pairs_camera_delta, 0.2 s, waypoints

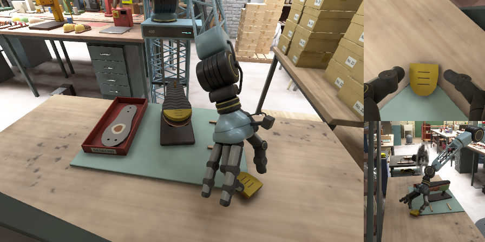R 177 140 464, 32 94 10, -80 33 -50, 68, tips 0 -47 176, 30 122 159, 0 44 178, -30 125 157. Camera 458, 1 -78 -62

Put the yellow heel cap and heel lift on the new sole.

position x=+0 y=+6 z=+5 grip=+1 thumb thumb_x=+0 thumb_y=+0 thumb_z=+0 index index_x=+0 index_y=+3 index_z=-3 middle middle_x=+0 middle_y=+1 middle_z=+0 ring ring_x=+0 ring_y=-1 ring_z=+0
